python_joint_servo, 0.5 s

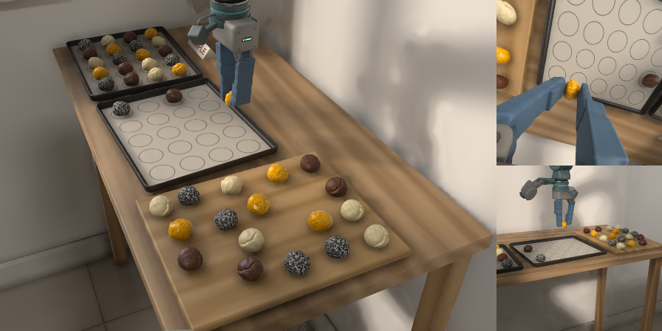R joints -18 65 69 0 47 14, 681 205 88, -1 -1 -100, -7 100 -1, 25. Torso joints 267. Camera 353 -584 555, 34 73 -59, 91 -42 0
arm.servo_j([-0.306, 1.131, 1.204, -0.006, 0.818, 0.236])
arm.gripper.move(0.025)
torso.move(0.267)

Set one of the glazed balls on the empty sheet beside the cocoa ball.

arm.servo_j([-0.480, 1.264, 0.920, 0.004, 0.965, 0.403])
arm.gripper.move(0.022)
